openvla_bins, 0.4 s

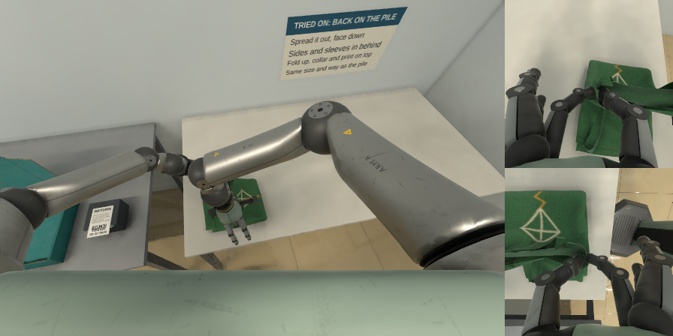R -57 181 737, 17 50 85, 29 80 -53, 0, tips 0 -15 145, 23 78 145, 0 2 147, -23 78 145. L -107 27 831, 69 17 71, 32 81 -50, 0, tips 0 21 144, 23 -78 145, 0 3 143, -23 -78 145. Base. Head 0 57. Camera 846, 0 -54 -84

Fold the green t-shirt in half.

128 128 128 128 128 128 0 128 128 128 128 128 128 128 128 128 128 128 128 128 128 128 128 128 128 0 128 128 128 128 128 128 128 128 128 128 128 128 128 128 128 128 128
